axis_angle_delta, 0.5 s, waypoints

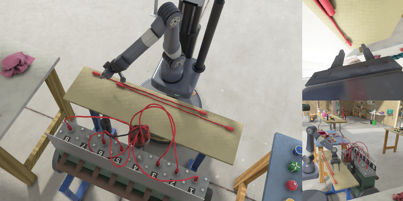R 317 -337 101, -5 -58 -81, 100 -9 1, 55. Base. Camera 1100 217 1419, -47 -15 -87, -37 93 4

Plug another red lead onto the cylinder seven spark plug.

position: -3.3 -6.2 -3.5; rotation: -0.94 0.06 0.33 15.0
base: 0.0 0.0 0.0
